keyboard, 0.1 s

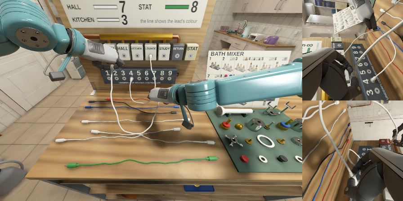R 38 296 346, 11 73 68, -96 -10 26, 2, tips 17 35 106, 19 58 109, 6 45 63. L -153 168 386, -12 74 67, -97 6 -24, 2, tips 18 -34 107, 19 -58 109, 6 -45 62. Base. Head 0 41. Camera 413, 0 66 75, 100 0 0

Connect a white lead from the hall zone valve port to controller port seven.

R> a2 f2 w23 q3 x2 thumb 0 2 -1 index 0 -1 0 L> d3 f1 w17 e3 x2
